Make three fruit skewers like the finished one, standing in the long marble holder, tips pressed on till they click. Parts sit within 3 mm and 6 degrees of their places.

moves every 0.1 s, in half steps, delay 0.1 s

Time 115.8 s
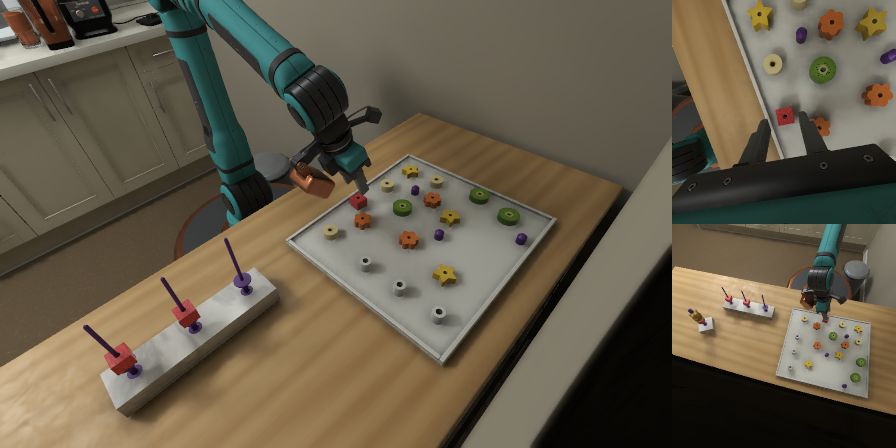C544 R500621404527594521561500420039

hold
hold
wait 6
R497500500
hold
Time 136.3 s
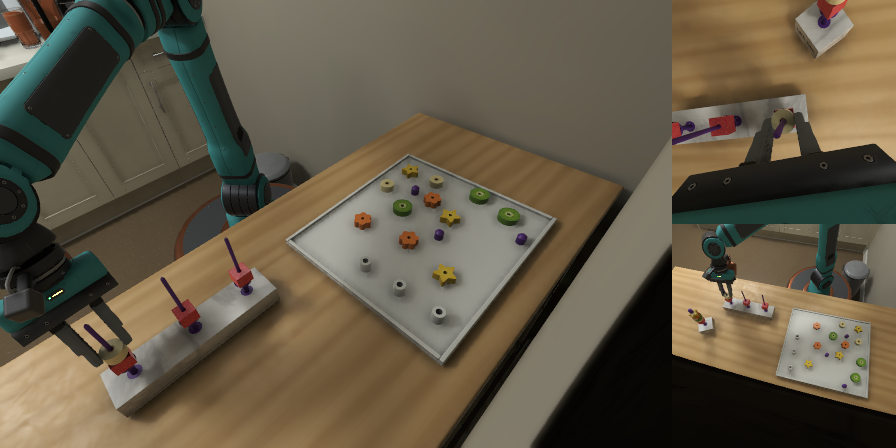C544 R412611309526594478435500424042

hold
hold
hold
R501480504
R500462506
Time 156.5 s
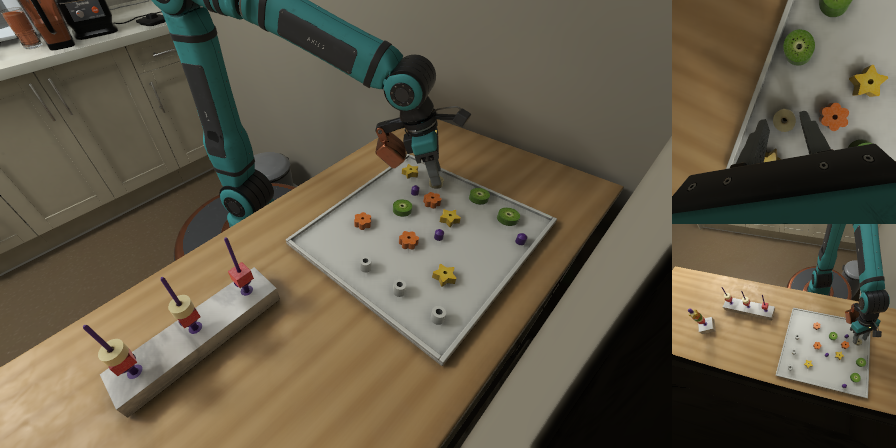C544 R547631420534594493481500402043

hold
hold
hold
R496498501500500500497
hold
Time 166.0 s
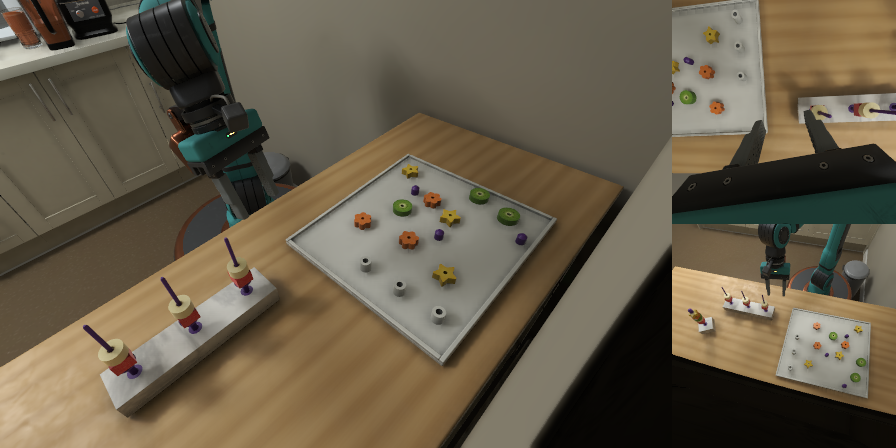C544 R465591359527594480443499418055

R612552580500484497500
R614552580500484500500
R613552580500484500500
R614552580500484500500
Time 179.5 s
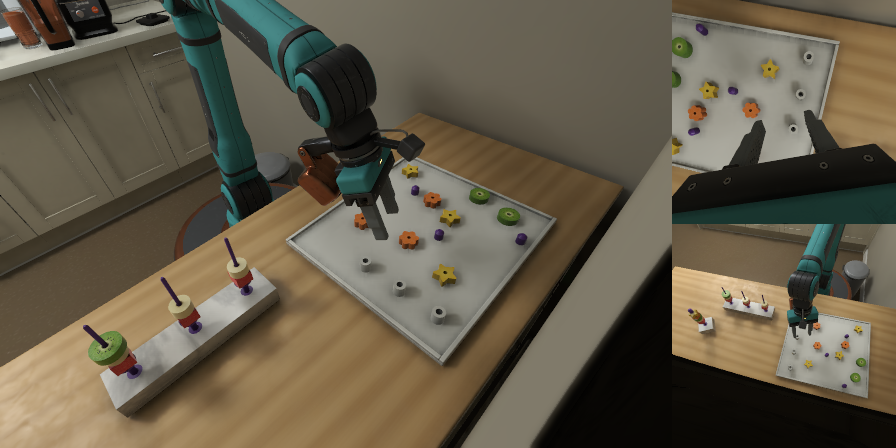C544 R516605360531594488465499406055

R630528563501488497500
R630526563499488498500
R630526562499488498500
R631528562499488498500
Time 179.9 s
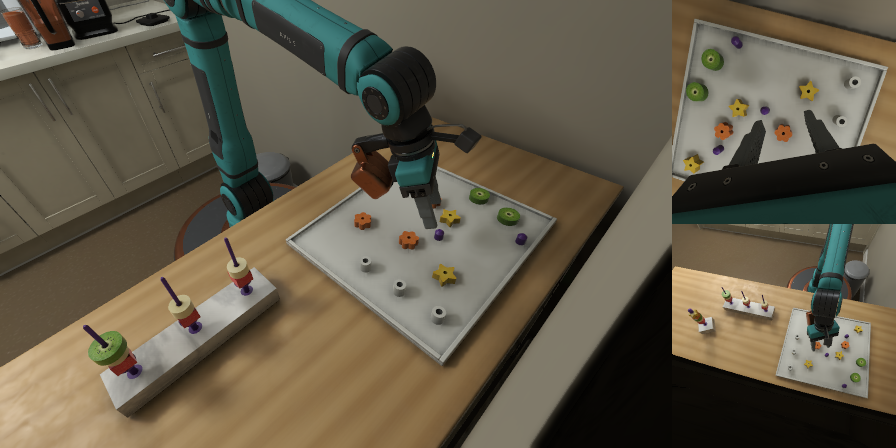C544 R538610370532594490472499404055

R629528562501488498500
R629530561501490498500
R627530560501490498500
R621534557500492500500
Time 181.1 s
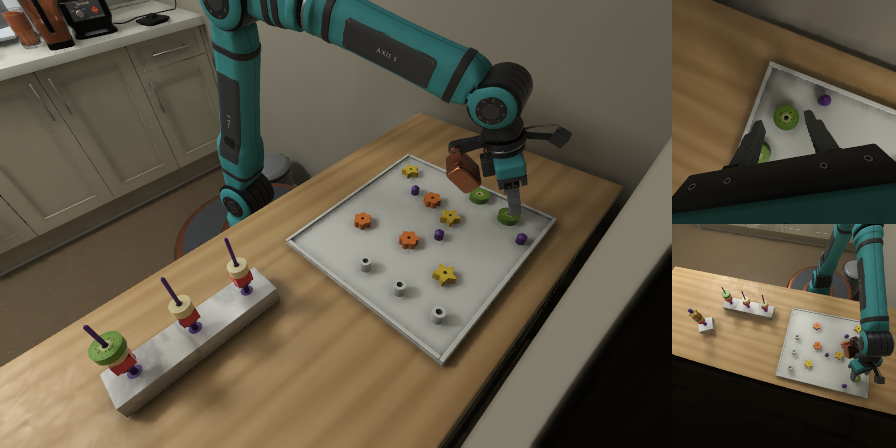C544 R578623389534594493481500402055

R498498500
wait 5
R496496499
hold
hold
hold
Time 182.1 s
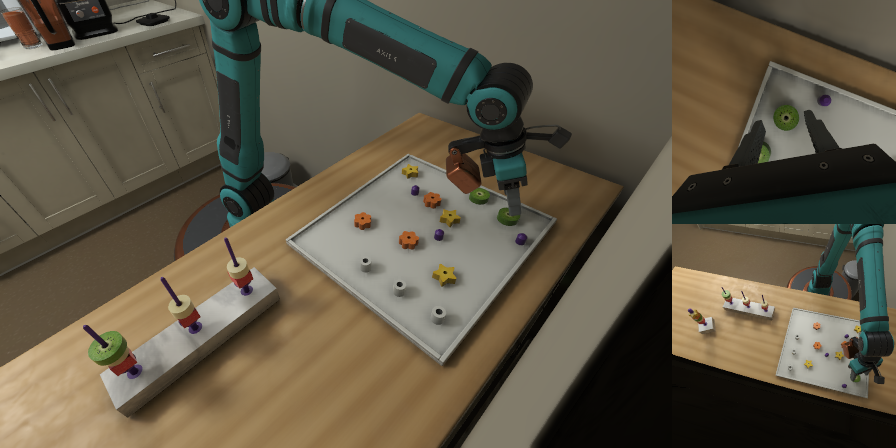C544 R578623388534594494481500402055

hold
R498512498
R498526498
R497542496
R498544498
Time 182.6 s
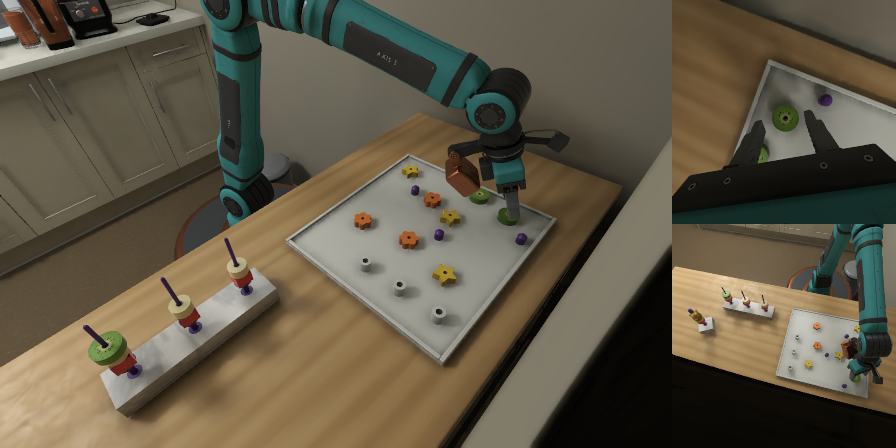C544 R578627388534594494481500402055

R496536499
R496524501
R498510500
hold
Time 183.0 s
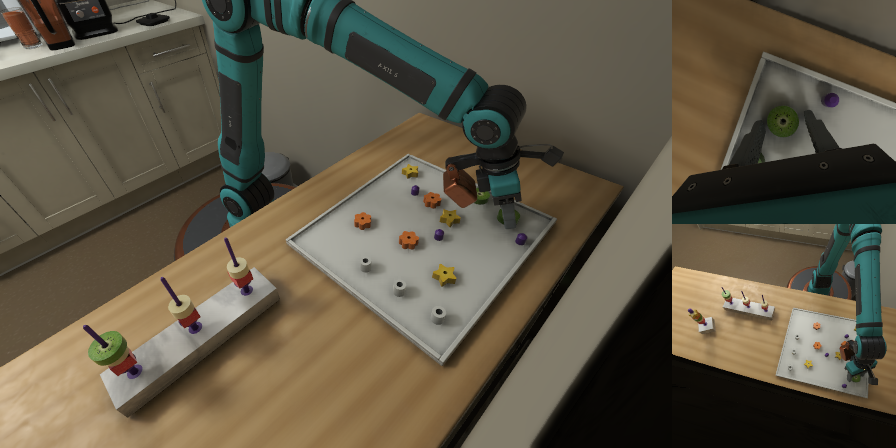C544 R578632388534594494481500402055

hold
R498498500500500500497
hold
R496498501500500500497
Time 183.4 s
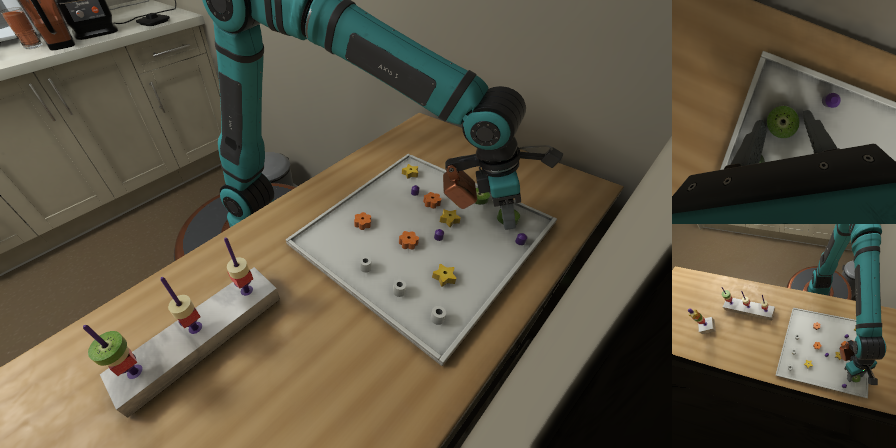C544 R578633388534594494481500402052

hold
R496496501500500500497
R498496500
R498496500500500500497
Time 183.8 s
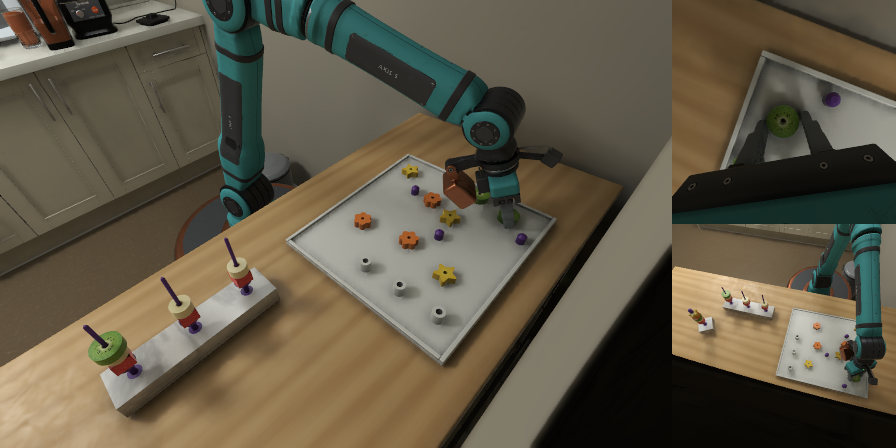C544 R578633388533594494481500402046

hold
R498496500500500500497
hold
R498498500500500500497
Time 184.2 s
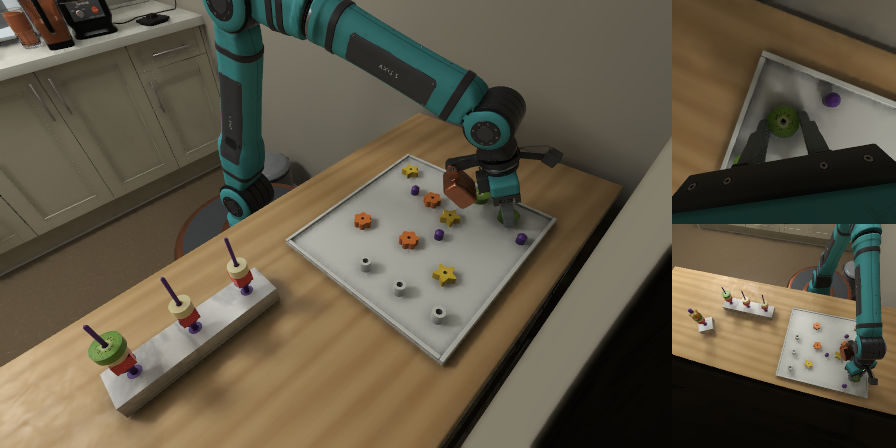C544 R578633388533594494481500402040

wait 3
R489484498
R480470494500500500497
R456456484500502498500
R434448476500504498500
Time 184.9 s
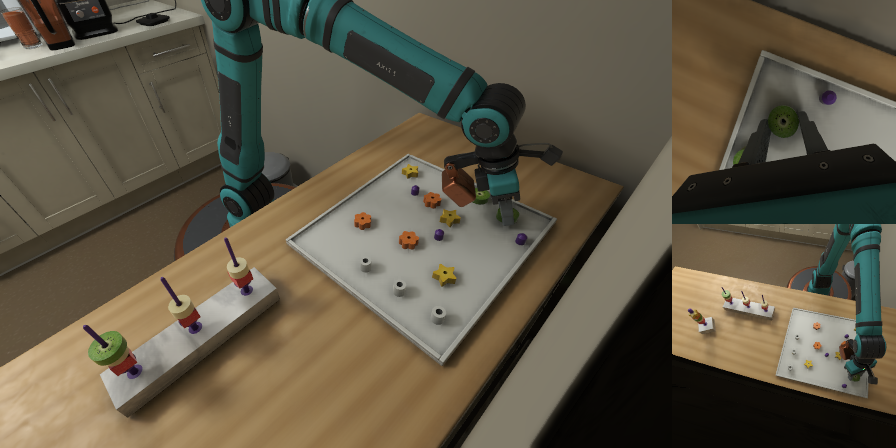C544 R576629387533594494481500402039

R410446467500508500500
R390444461500510500500
R378448456500512500500
R373450455500512500500
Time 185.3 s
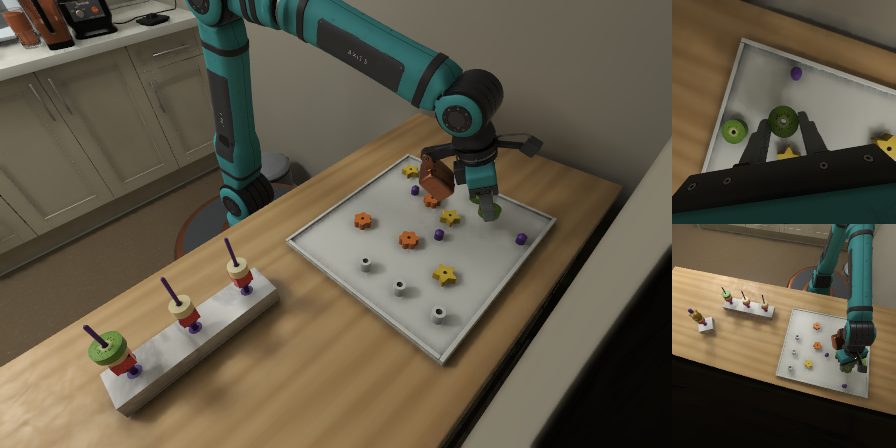C544 R559621381534594492476500403039

R371454454498512500500
R372456453499514502500
R370458454499516502500
R371458454501516502500
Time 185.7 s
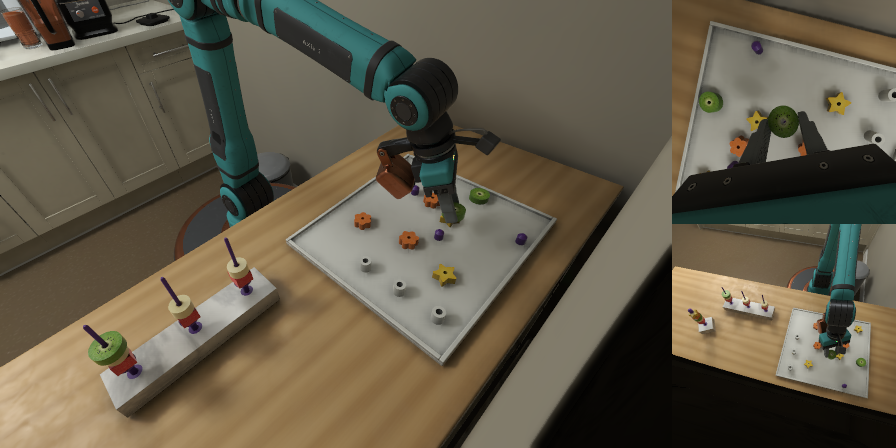C544 R538614373533594489469500405039

R370458452500516500500
R371458453500516500500
R369458454498516501500
R371460453499516503500
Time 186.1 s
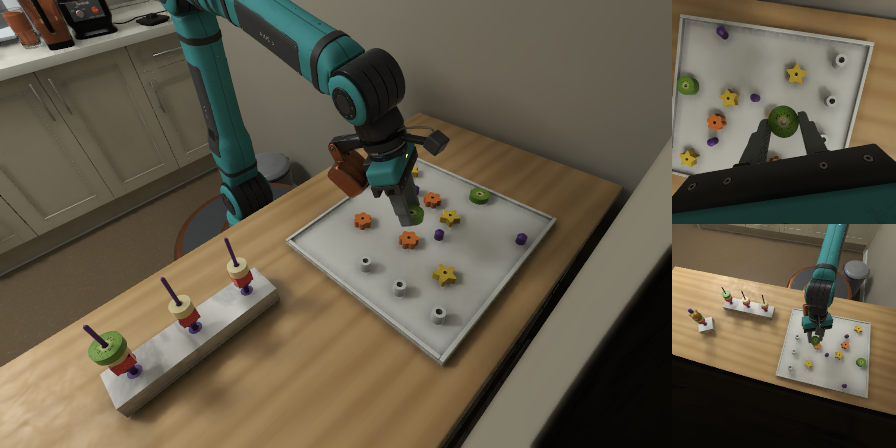C544 R517607365532594487460501408039

R371458453499516503500
R371458454499518503500
R371458454498518501500
R371458454500518500500
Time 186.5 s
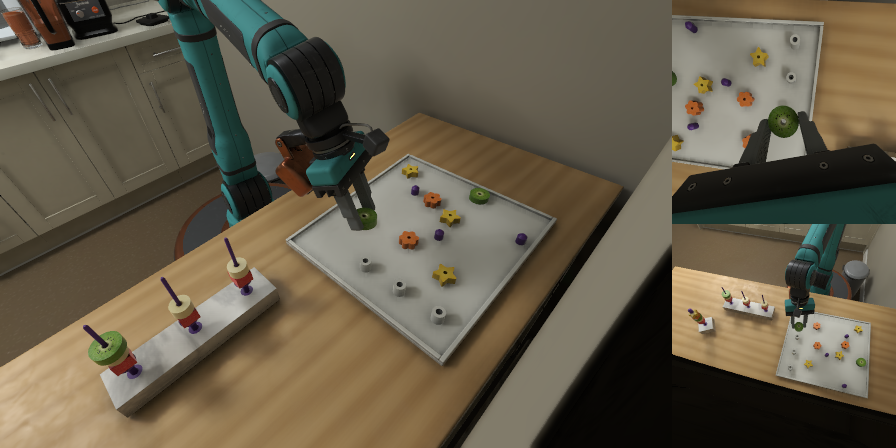C544 R496600357530594483452500412039

R371458452500516500500
R371458453499516503500
R370460453499514503500
R370460453499514503500
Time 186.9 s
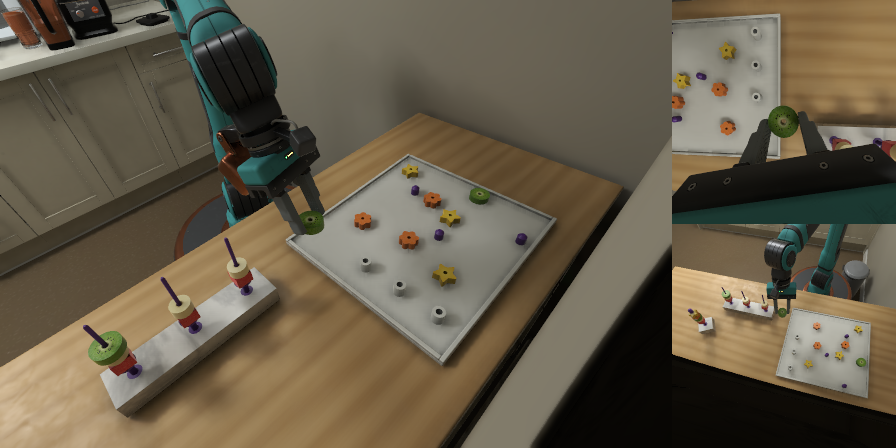C544 R475594350529594481444500417039

R369460453498514501500
R372462453498512501500
R378470455500512500500
R389476459501510502500
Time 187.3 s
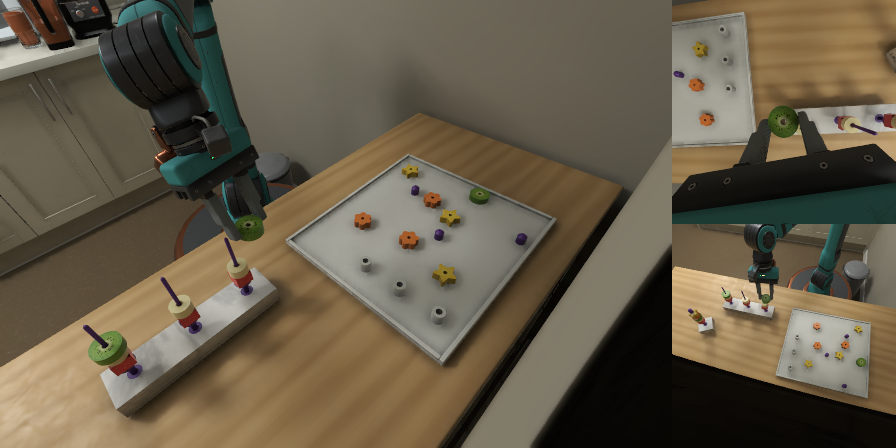C544 R453588342528594479439500421039

R407488466
R429496475498504501500
R453504484498502501500
R472506492
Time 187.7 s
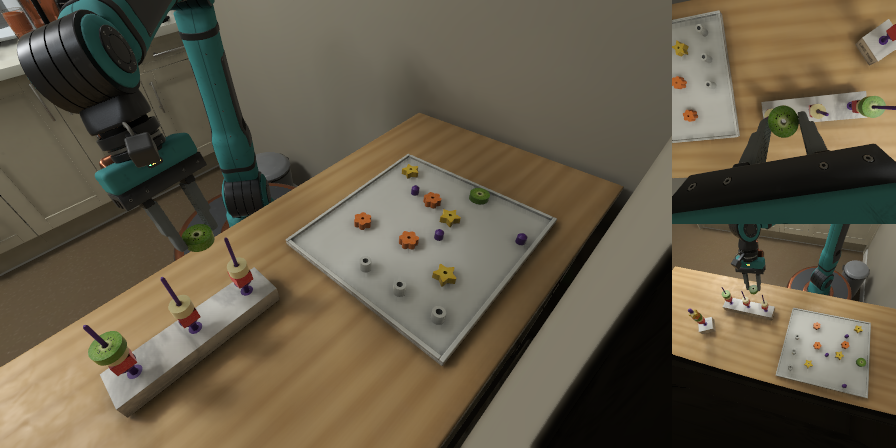C544 R440587337527594478436500423039

R487506497
hold
hold
hold
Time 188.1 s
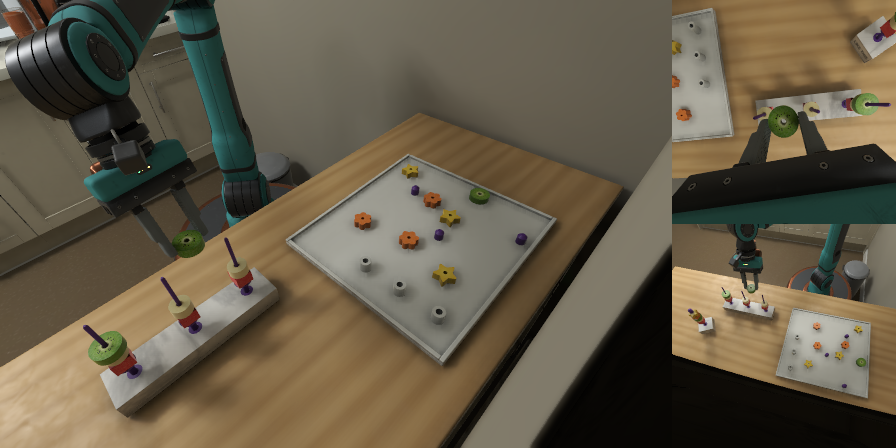C544 R439588336526594478436500423039

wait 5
R504498505
hold
hold
hold
hold
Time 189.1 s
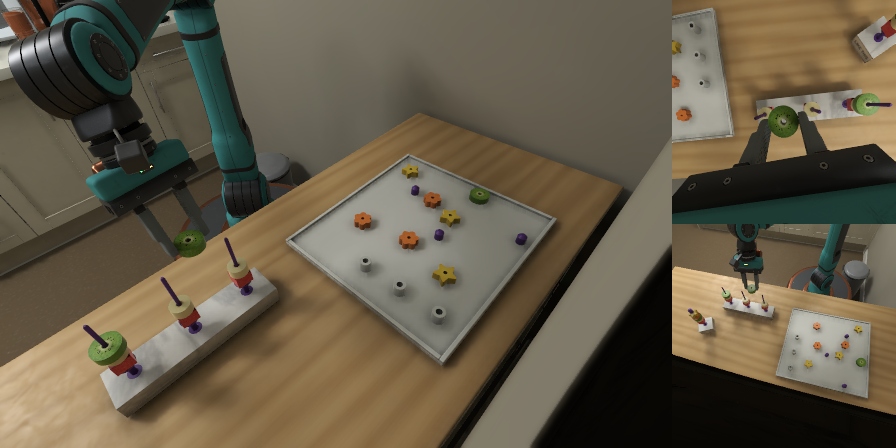C544 R439588336526594478436500423039

R492498494
R483498483
R470498467
R463498458
R463502458
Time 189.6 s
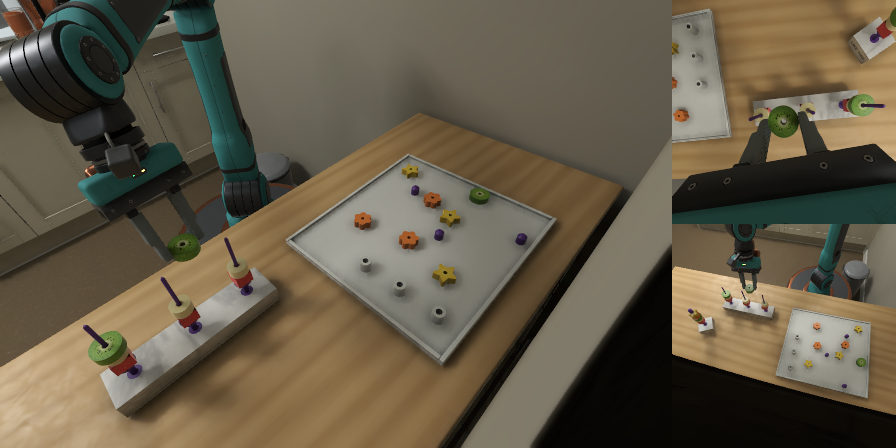C544 R436588333526594478436500423039

R468506464
R478510477
R490514488
R495518497
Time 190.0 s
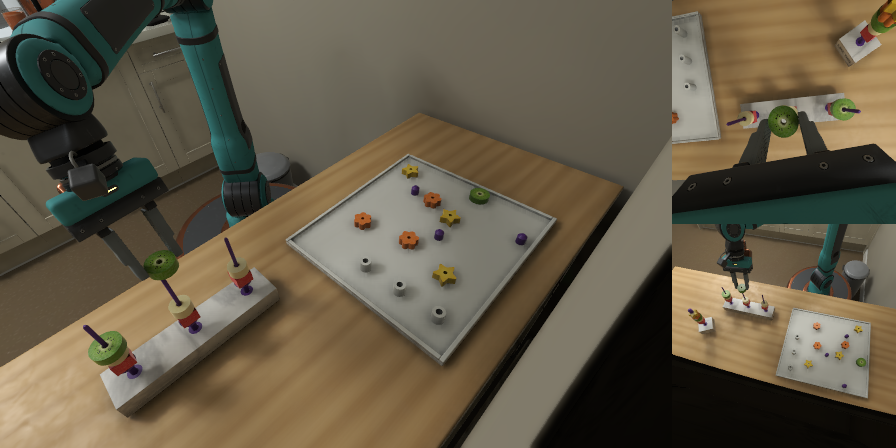C544 R431590327526594478436500423039

R498520501
R500524503
R500532503
R500548503
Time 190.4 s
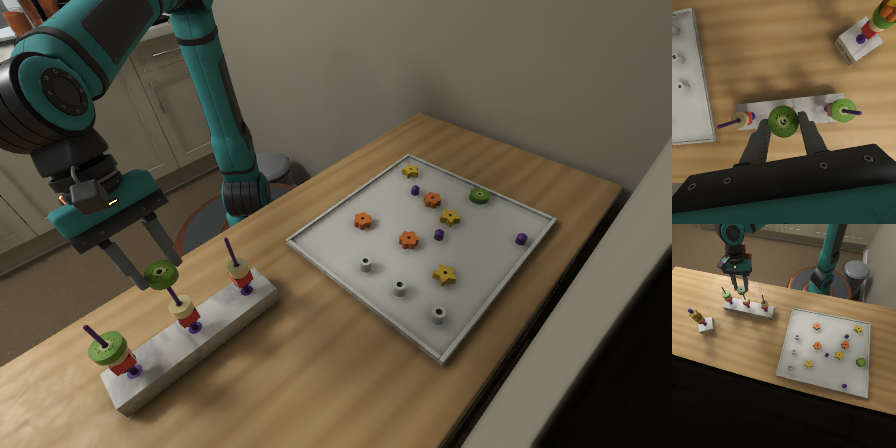C544 R431594326526594478436500423039

R500562503
R501562502
R500556503
R500538503
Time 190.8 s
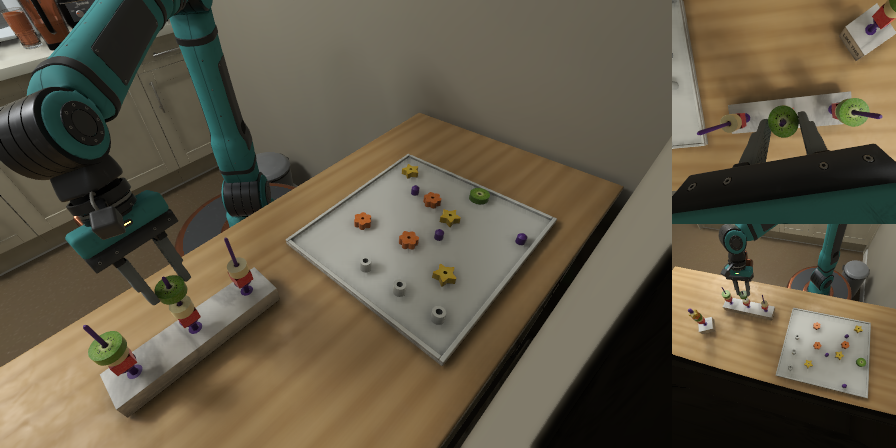C544 R431603326526594478436500423039

R500524503
R500510503
hold
hold
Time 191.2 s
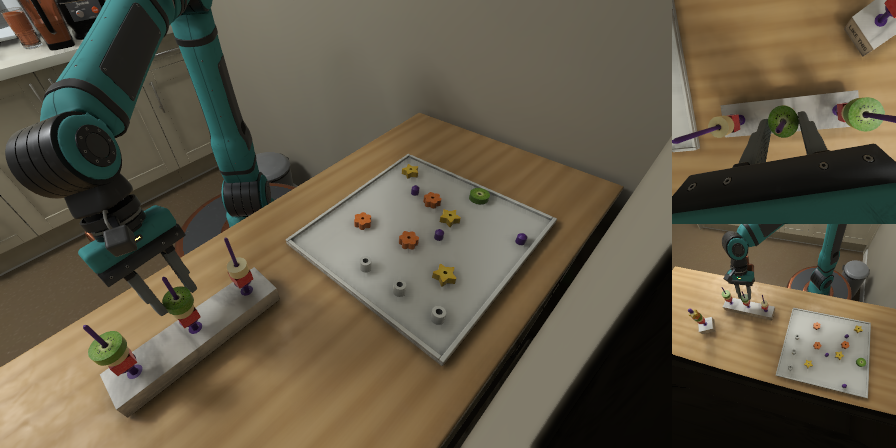C544 R431608326526594478436500423039

hold
R501498502500500500513
hold
hold
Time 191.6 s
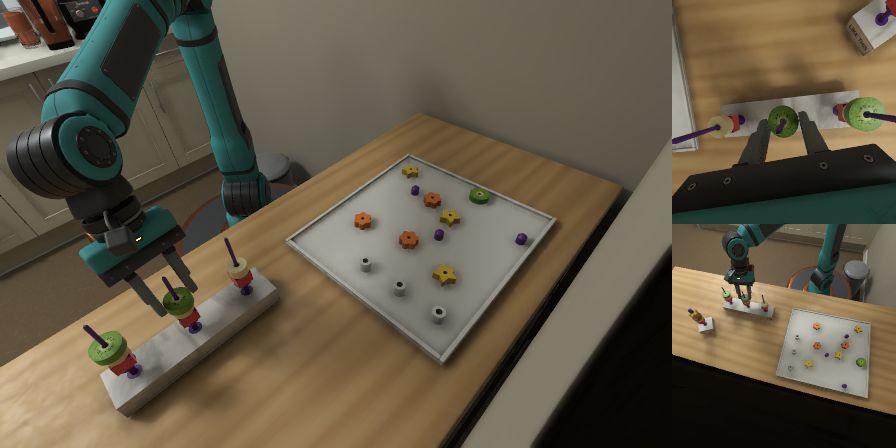C544 R431608326526594478436500423052

hold
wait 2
R498482504
R498462507
R496434508
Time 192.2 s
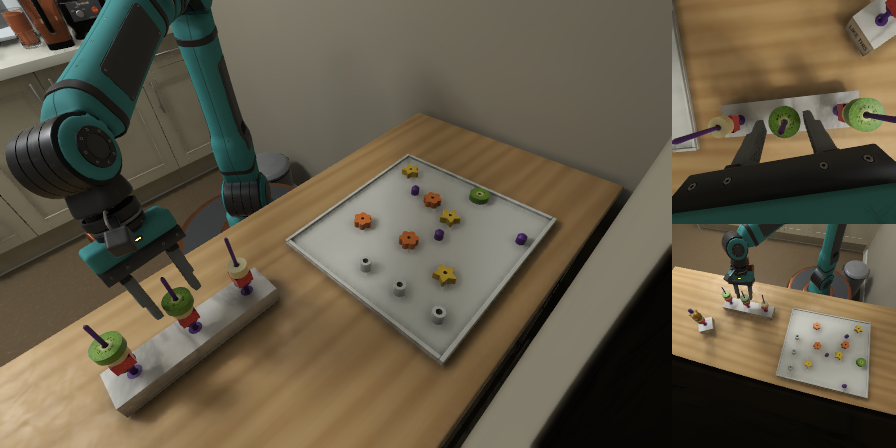C544 R431606326526594478436500423052

R499412511500498500500
R511398519500494500500
R530400530500490500500
R559422544500486500500
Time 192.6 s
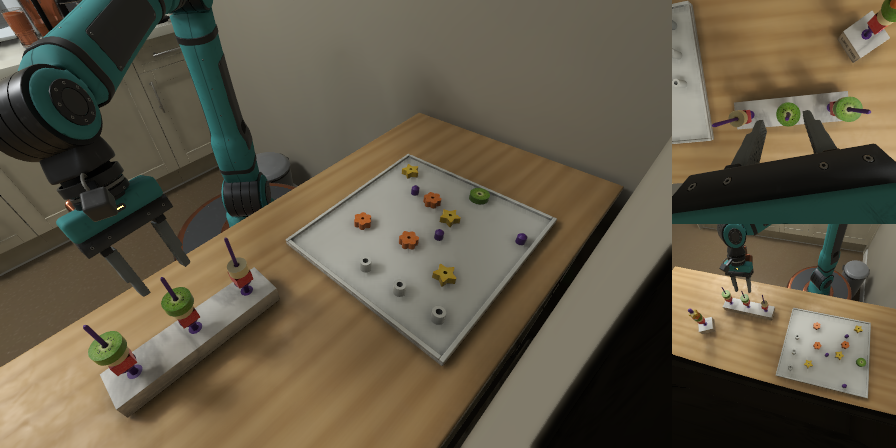C544 R432591329527594479438500422052

R585454556500482500503
R605486566500480500500
R616510569499478498500
R621524572499476498500
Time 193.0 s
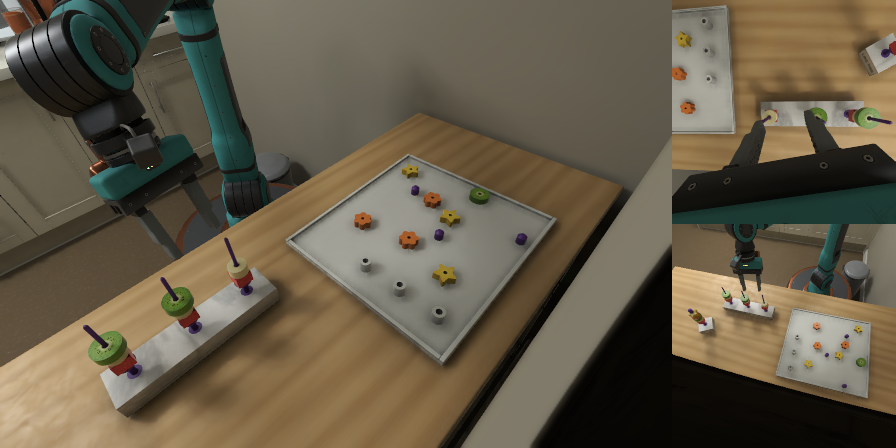C544 R447587338528594482447500416055

R623530571499474498500
R623530572500472500500
R625532571500470500500
R624532571502470499500
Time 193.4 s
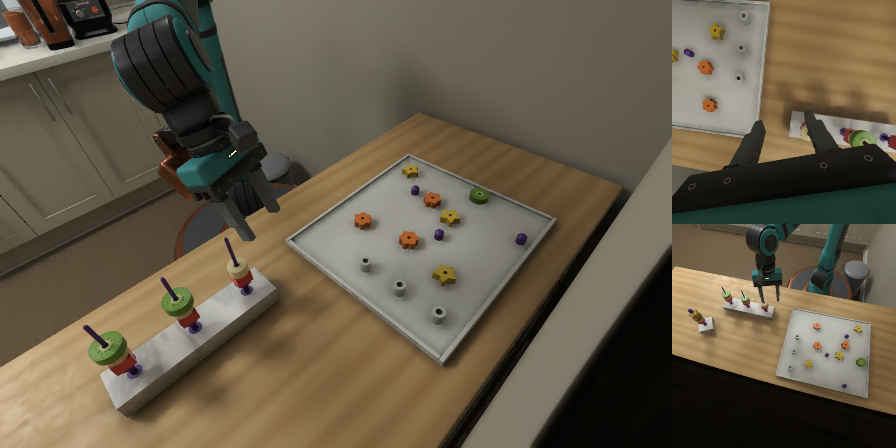C544 R468592350531594486460499408055

R625532572501470497500
R624530572501470497500
R624530572499468498500
R623532572500468500500
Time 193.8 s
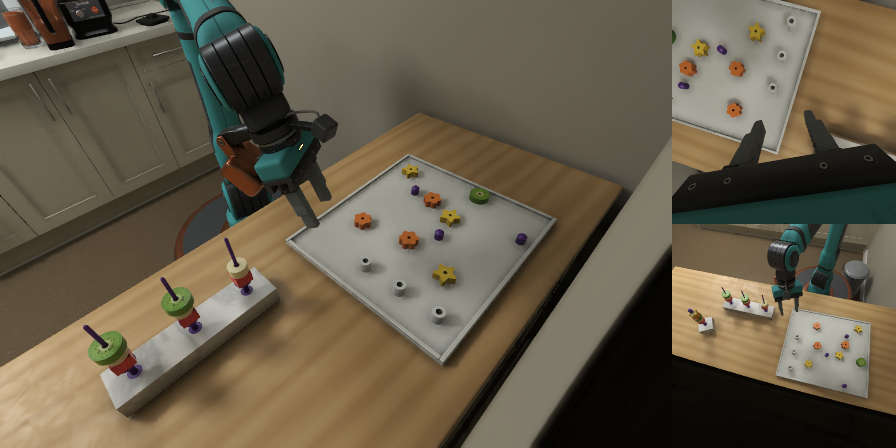C544 R489597361533594492476500403055

R622532571500468500500
R624532571502470498500
R624532570502470498500
R624532569502470498500
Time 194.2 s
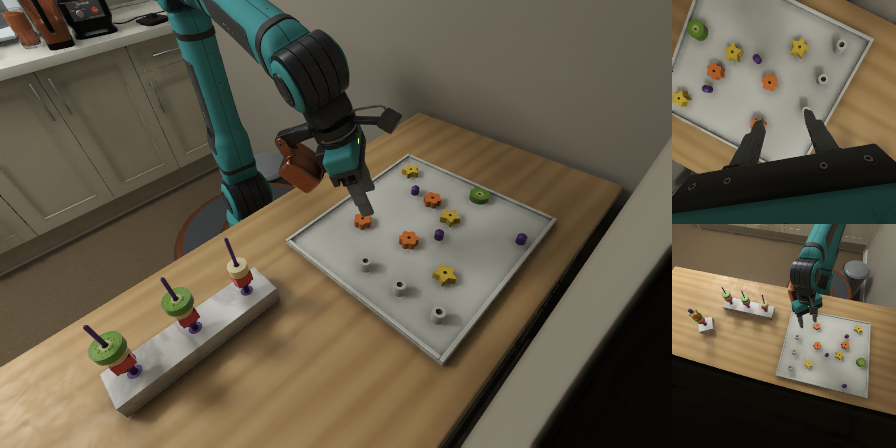C544 R509603373534594497493500400055

R625532570500470498500
R624532571500470498500
R625530571500472498500
R624532570500472498500
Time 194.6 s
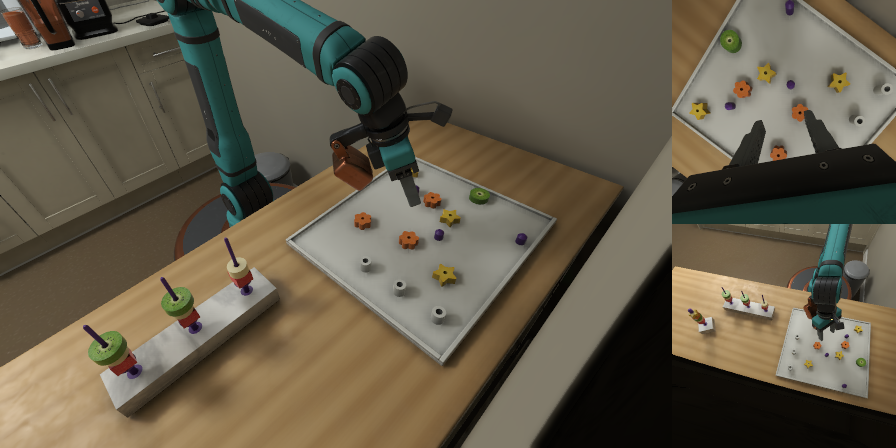C544 R530608384534594503510499401055

R624532569502474498500
R623536570502476498500
R622536569500478498500
R615538566500480498500
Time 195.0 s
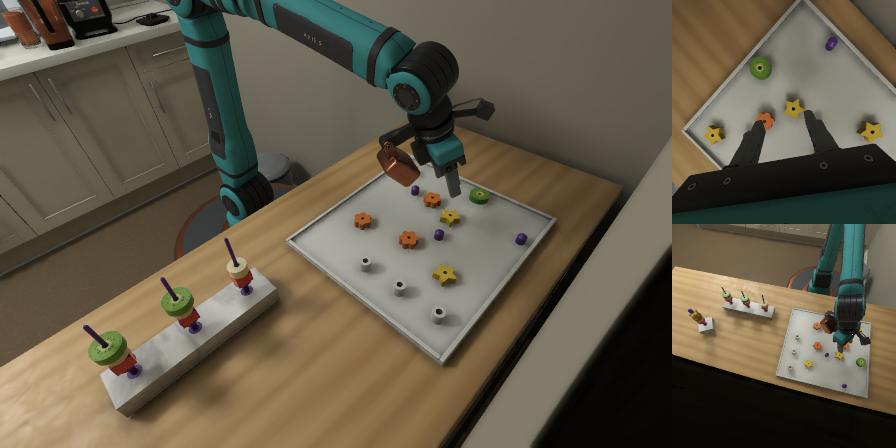C544 R550614395533594508524500403055

R604538561500482498500
R584536548
R562532536501492498500
R537524523
